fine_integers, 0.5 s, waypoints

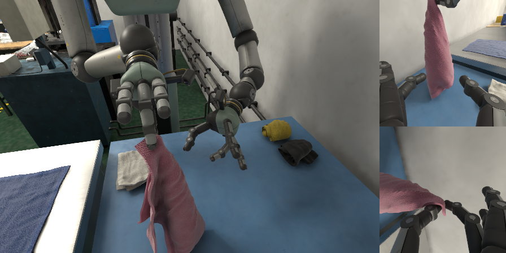R 676 -15 1179, 94 3 -35, 35 0 94, 0, tips 0 -9 145, 23 78 145, 0 8 148, -23 78 145. L 574 92 1034, 67 -71 -21, -74 -65 -19, 61, tips 0 41 145, 23 -95 135, 0 -38 147, -23 -103 129. Base. Camera 904 4 1378, -77 14 -62, 19 98 -2
67647,-1455,117875,14571,14923,10386,0,0,-865,14521,2303,7797,14521,0,790,14804,-2303,7764,14469,57430,9181,103369,19113,-10497,16852,6134,0,4060,14493,2303,-9549,13523,0,-3844,14660,-2303,-10263,12892,0,0,0

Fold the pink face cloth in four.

67636,-1442,117882,14582,14912,10401,0,0,1718,13032,2303,7826,14474,0,-3098,12205,-2303,7740,14478,61792,10852,107981,16972,-10986,14756,6162,0,4099,14495,2303,-9954,13158,0,-3804,14661,-2303,-10269,12885,0,7,3
